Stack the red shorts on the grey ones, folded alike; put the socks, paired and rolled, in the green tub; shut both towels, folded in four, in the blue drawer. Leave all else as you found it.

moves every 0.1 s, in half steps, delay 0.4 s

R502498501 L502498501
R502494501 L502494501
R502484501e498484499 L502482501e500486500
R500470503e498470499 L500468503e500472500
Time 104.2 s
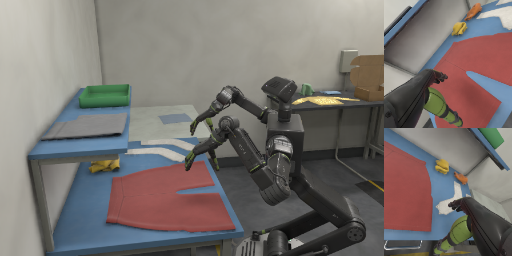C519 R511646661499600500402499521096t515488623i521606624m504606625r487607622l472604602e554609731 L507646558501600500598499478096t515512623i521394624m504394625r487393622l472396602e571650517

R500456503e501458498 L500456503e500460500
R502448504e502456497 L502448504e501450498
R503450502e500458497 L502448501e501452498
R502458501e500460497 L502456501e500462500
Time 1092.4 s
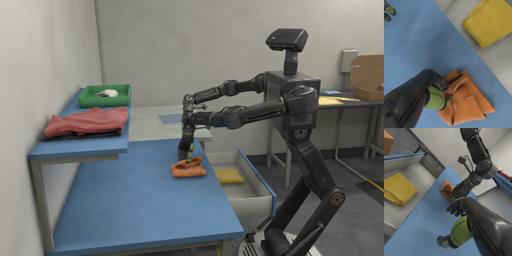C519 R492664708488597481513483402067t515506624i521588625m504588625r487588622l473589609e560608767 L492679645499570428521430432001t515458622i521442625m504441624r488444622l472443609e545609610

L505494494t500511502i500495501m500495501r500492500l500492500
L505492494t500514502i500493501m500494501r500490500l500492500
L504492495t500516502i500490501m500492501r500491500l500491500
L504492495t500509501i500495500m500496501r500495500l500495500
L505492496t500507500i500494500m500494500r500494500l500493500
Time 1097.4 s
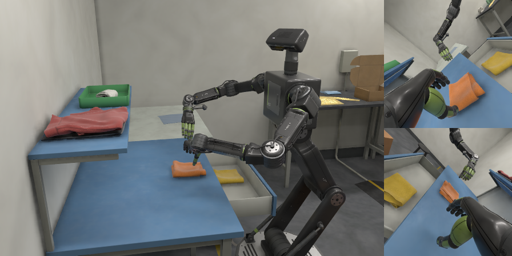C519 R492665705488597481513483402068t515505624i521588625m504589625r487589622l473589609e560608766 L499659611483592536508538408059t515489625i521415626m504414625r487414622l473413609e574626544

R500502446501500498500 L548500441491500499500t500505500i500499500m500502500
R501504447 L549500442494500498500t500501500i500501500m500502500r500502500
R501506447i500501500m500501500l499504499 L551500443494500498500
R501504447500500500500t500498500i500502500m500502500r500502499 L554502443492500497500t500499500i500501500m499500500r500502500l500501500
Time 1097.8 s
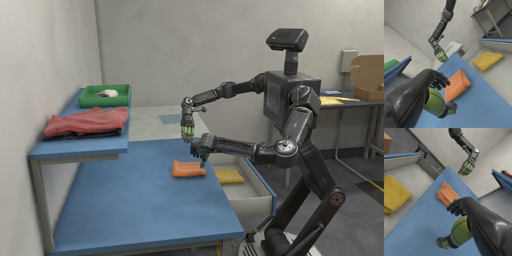C519 R491665693489598482514483402072t515503624i521590625m504590625r487590622l473591608e555610762 L508657597484594530508532406051t515484624i521419626m504417625r487417622l473415609e583621534

R501504447 L555504444492500497500t500493500i500503500m500502500
R500506446501500498500t500498500i500502500m500502500l500502499 L557504448492500497500t500499500i500501500m500501500l500502500
R500506446 L559508449491500499500t500491499i500505499m500503499r500501500
R501506447t500498500i500502500m500502500r500502500l500502499 L562510448493500500500t500501500i500501500m500501500r500502500l500502500
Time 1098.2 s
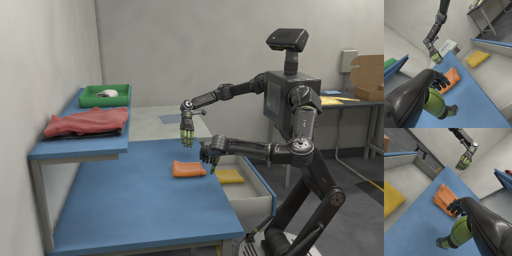C519 R491667681490598482514484402074t515502624i521592625m504592625r487592622l473592608e550612757 L519658584485596525509526404053t515487624i521419625m504419625r487419622l473417609e594617527

R500508446502500501500i500501500m500501500 L563514450494502498500t500495500i500503500m500501500
R501510444503500500500t500498500i500502500m500502500l500502499 L560514454492500497500t500503500i500499500
R500512446l500501500 L538508475m500501500
R501516451501500498500r500501500 L515502493i500499500
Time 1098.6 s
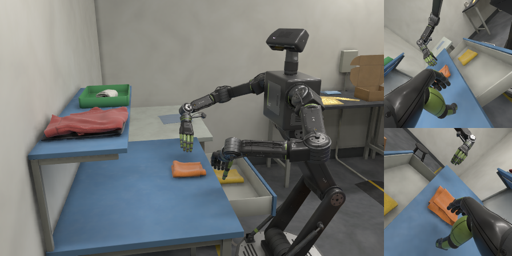C519 R491668668492598483514484402079t515500624i521594625m504594625r487594621l472595607e545614750 L531660571486597519509520403045t515481624i521423625m504421625r487420622l473419609e607611521

R501526464 Lt500502500
R504530474
R505524486
R502514497t500501500
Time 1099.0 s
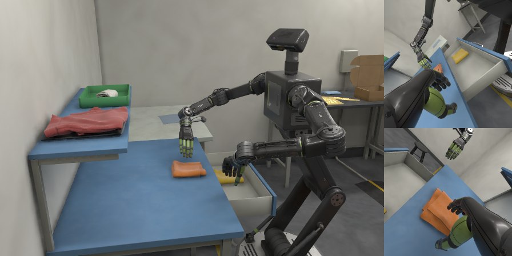C519 R491670657492598484514486402083t515498624i521596625m504596625r487596621l472597606e541616742 L541662563487598515510517402045t515482624i521423625m504422625r487422622l473420609e617603518

R502508504
R503508502
R502508501497500500500i500499500m500499500
R502508501
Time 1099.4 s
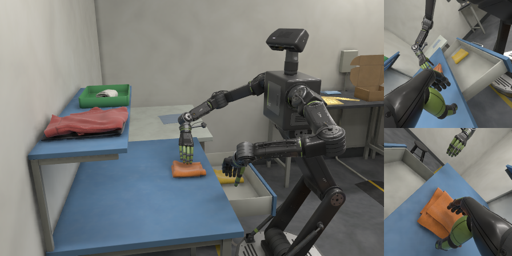C519 R491677651493599485514486402083t515498624i521596625m504596625r487596621l472597606e539619736 L541662563488598515510517402047t515484624i521422625m504422625r487422622l473420609e617603518

R502504501
R502500501500500500500
hold
hold
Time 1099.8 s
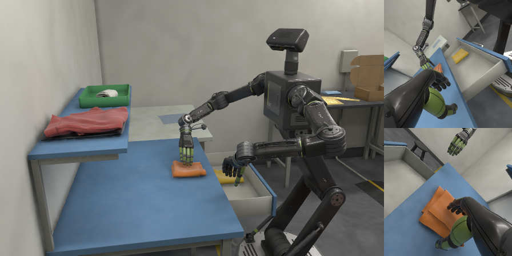C519 R491679651493598484514485402082t515499624i521596625m504596625r487596621l472597606e539620736 L541662563488598515510517402047t515484624i521422625m504422625r487422622l473420609e617603518

hold
hold
R500496503 L499498504
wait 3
R502502504
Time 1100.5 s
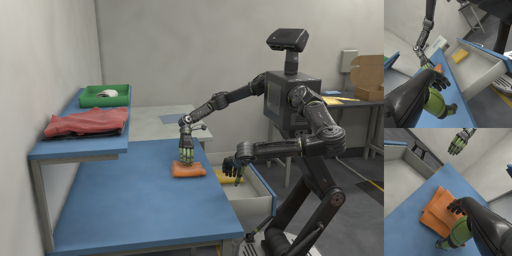C519 R491680651493598484514485402081t515499624i521595625m504595625r487596621l472597606e539621735 L541662563488598515510517402047t515484624i521422625m504422625r487422622l473420609e617603518

R502504504r500499500
R502504501 L502498504
R502504501
R502506501
R502504501
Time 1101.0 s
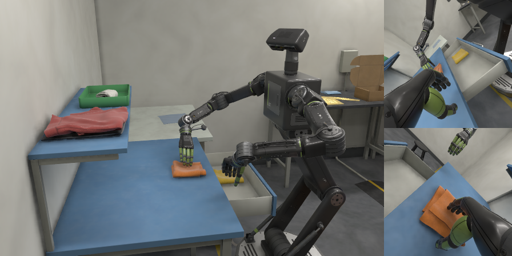C519 R491680651493598484514485402081t515499624i521595625m504595625r487596621l472597606e540621735 L541662563488598515510517402047t515484624i521422625m504422625r487422622l473420609e617603518

R502502501
hold
hold
hold
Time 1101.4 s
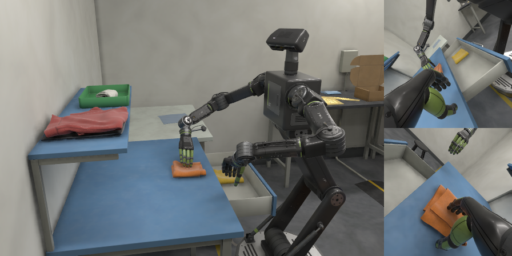C519 R491681651493598484514485402081t515499624i521595625m504595625r487596621l472597606e540621735 L541662564488598515510517402047t515484624i521422625m504422625r487422622l473420609e617603518

R503500500497500500500t500505501i500498500m500499500r500494500l500495502
R502500497t501517501i499491501m500495500
R502500497498500499500t500504500i500495500l500497501
R502500497498500499500i500496500m500495500r500497500l500497501
R501500498496500499500t500497499i500498499m500496500
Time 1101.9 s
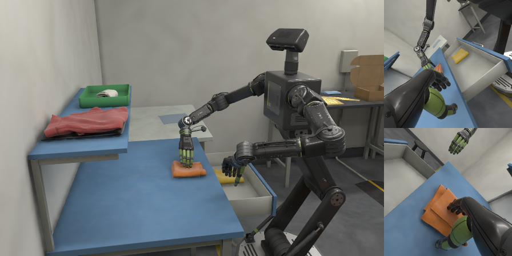C519 R491682651493598484514485402081t515499624i521595625m504595625r487595621l472597606e540622735 L541662564488598515510517402047t515484624i521422625m504422625r487422622l473420609e617603518

R501500498t500507500i500497500r500496500l500496501
R504502498497498500500t501527497i500487500m500493499r500496500l500496501
R502502497497498500500t503544490i499477498m500487498r500495500l500495500
R502500497496500499500t504543486i499474496m500484497r500494500l500494500
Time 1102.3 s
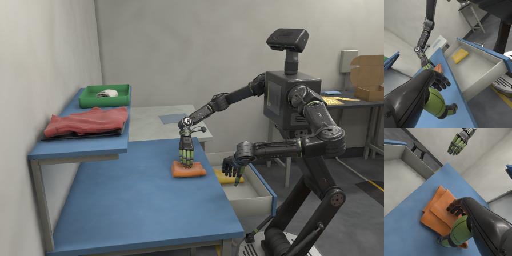C519 R491682649493598482514483402069t515505625i521589626m504590625r487589621l472591608e540623734 L541662564488598515510517402047t515484624i521422625m504422625r487422622l473420609e617603518

R502500497496500499500t503528489i500480496m500486498r500491500l500494500
R503500500497500500500t500505498i500492498m500494500r500494500l500495500
R503500500497500500500t498485505i501500500m500501501r500498500l500498500
R503500500496500499500t497472507i501506501m500505502r500502500l500501500
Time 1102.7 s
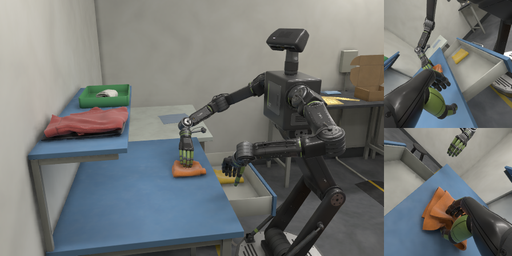C519 R491682648494598479514480403026t516536621i520575625m504580624r487584621l472585609e540624733 L541662564488598515510517402047t515484624i521422625m504422625r487422622l473420609e617603518

R502500497496500499500t497474506i501505501m500504502r500500501l500499500
R502500497496498499500t498479503i500505501r500499500
R502500497t499492501i500503501
R503502500497500500500t500496500
